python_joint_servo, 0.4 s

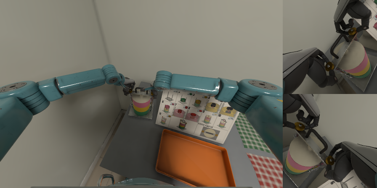R joints 83 26 -90 97 42 -77 79, 548 -76 192, 0 0 -100, 100 -2 0, 11, tips 13 29 108, 22 65 109, 6 45 72. L joints 82 29 -87 88 57 -55 37, 576 76 190, 0 1 -100, -87 49 0, 13, tips 17 -27 106, 17 -66 108, 6 -45 63. Torso joints 352. Base. Head 0 46. Camera 133 0 630, 69 0 -72, 0 -100 0
right.servo_j([1.452, 0.446, -1.574, 1.698, 0.733, -1.339, 1.377])
right.gripper.move(0.011)
right.move_thumb(0.013, 0.029, 0.108)
right.move_index(0.022, 0.065, 0.109)
right.move_middle(0.006, 0.045, 0.072)
left.servo_j([1.433, 0.506, -1.520, 1.531, 0.993, -0.960, 0.650])
left.gripper.move(0.013)
left.move_thumb(0.017, -0.027, 0.106)
left.move_index(0.017, -0.066, 0.108)
left.move_middle(0.006, -0.045, 0.063)
torso.move(0.352)
base.move(0.000, 0.000, 0.000)
head.move(0.001, 0.803)

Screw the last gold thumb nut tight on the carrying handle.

right.servo_j([1.452, 0.442, -1.574, 1.691, 0.734, -1.338, 1.375])
right.gripper.move(0.016)
right.move_thumb(0.017, 0.024, 0.107)
right.move_index(0.017, 0.069, 0.108)
right.move_middle(0.006, 0.045, 0.071)
left.servo_j([1.433, 0.506, -1.520, 1.532, 0.995, -0.959, 0.647])
left.gripper.move(0.000)
left.move_thumb(0.017, -0.031, 0.104)
left.move_index(0.019, -0.058, 0.105)
head.move(0.003, 0.803)
